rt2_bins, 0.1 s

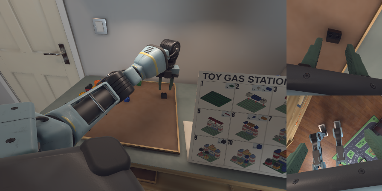R 339 -135 178, 0 0 -100, 0 -100 0, 110. L 637 476 69, 0 1 -100, 77 -64 -1, 45. Base. Head 53 34. Camera 182 71 426, 50 66 -57, 80 -60 0

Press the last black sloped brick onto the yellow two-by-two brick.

0 128 128 128 128 128 128 0 128 128 125 128 128 128 150 128 128 128 128 128
